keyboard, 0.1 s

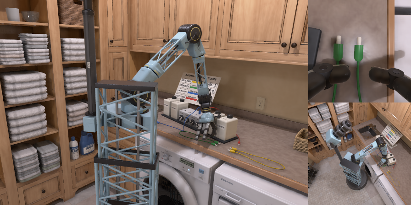R 413 656 1479, 18 94 -30, -72 -8 -69, 26, tips 0 -25 158, 30 125 157, 0 24 160, -30 124 158. Base. Camera 1669, 1 27 96, 100 -2 0

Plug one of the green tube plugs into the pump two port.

> a1 f7 w1 x1
